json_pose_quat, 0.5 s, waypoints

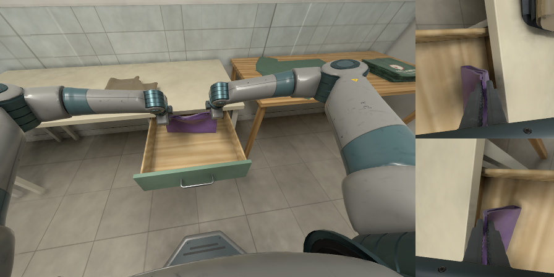R 735 -119 833, 61 0 -79, -79 0 -61, 7. L 739 119 821, 61 0 -79, 79 0 61, 8. Base. Head -8 48. Camera 134 -11 1305, 66 -9 -75, -14 -99 0
{"right": {"position": [0.735, -0.119, 0.833], "rotation": [0.231, -0.668, 0.669, -0.228], "gripper": 0.007}, "left": {"position": [0.739, 0.119, 0.821], "rotation": [0.229, 0.668, 0.670, 0.231], "gripper": 0.008}, "base": [0.000, 0.000, 0.000], "head": [-0.140, 0.838]}

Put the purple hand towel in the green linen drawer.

{"right": {"position": [0.744, -0.119, 0.820], "rotation": [0.230, -0.669, 0.667, -0.234], "gripper": 0.006}, "left": {"position": [0.751, 0.119, 0.801], "rotation": [0.232, 0.667, 0.669, 0.233], "gripper": 0.004}}
